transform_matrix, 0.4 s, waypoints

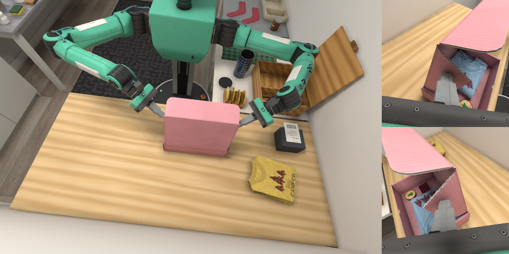R 628 -9 243, 32 75 -57, 92 -40 0, 0. L 626 321 244, 36 -74 -57, -90 -44 0, 0. Base. Camera 1003 113 888, -46 1 -89, -11 99 7
right matrix: 0.232 0.917 0.324 0.628 0.524 -0.399 0.752 -0.009 0.819 -0.005 -0.573 0.243; gripper: 0.000
left matrix: 0.256 -0.896 0.363 0.626 -0.508 -0.444 -0.738 0.321 0.822 0.004 -0.569 0.244; gripper: 0.000
base: 0.000 0.000 0.000

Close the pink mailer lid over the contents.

right matrix: 0.232 0.918 0.323 0.599 0.525 -0.397 0.753 -0.009 0.819 -0.005 -0.574 0.226; gripper: 0.004
left matrix: 0.257 -0.897 0.360 0.597 -0.509 -0.442 -0.739 0.319 0.822 0.007 -0.570 0.227; gripper: 0.003
